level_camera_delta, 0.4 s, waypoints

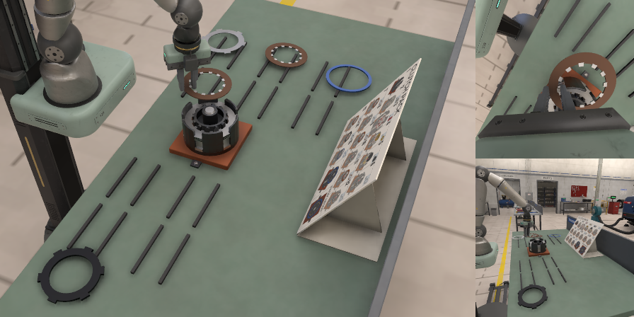R -146 1039 1256, -6 100 -1, 95 6 31, 22. Base. Camera 1178, -1 73 69, 100 1 0

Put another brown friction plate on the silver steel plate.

R506499431498520503492
